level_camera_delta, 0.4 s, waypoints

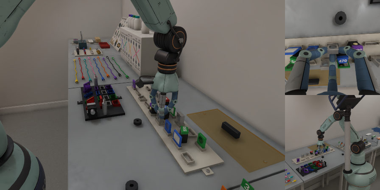R 82 340 575, 0 100 0, 25 0 97, 19, tips 0 -23 147, 21 13 146, -4 2 145. Base. Camera 393, 1 43 90, 100 -3 0

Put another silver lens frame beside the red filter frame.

R499467502500500500485t500505498i494494498m504498498
